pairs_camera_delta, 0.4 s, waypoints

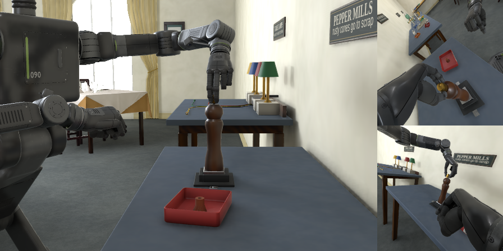R -201 31 1133, 23 65 72, 80 -55 24, 0, tips 21 44 80, 17 48 124, 6 43 75, -10 41 66, -22 39 60. L 77 -83 1255, 1 99 15, 11 -15 98, 22, tips 15 -28 124, 24 -65 125, 6 -65 125, -10 -41 56, -22 -41 51. Base. Camera 355, -1 -99 -14

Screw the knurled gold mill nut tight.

R: position x=-1 y=+0 z=+1 rotation rx=+0.1 ry=+0.0 rz=+0.0 thumb thumb_x=+0 thumb_y=+0 thumb_z=+0 index index_x=-1 index_y=+0 index_z=+0 middle middle_x=+0 middle_y=+0 middle_z=+0 ring ring_x=+0 ring_y=+0 ring_z=+0 little little_x=+0 little_y=+0 little_z=+0 | L: position x=-1 y=-1 z=+0 rotation rx=-1.0 ry=-41.8 rz=-6.4 grip=+5 thumb thumb_x=+0 thumb_y=+2 thumb_z=+0 index index_x=+0 index_y=-3 index_z=+0 middle middle_x=+0 middle_y=-3 middle_z=+0 ring ring_x=+0 ring_y=+1 ring_z=+4 little little_x=+0 little_y=+1 little_z=+3 | base forward=+0 left=+0 turn_left=+0.0
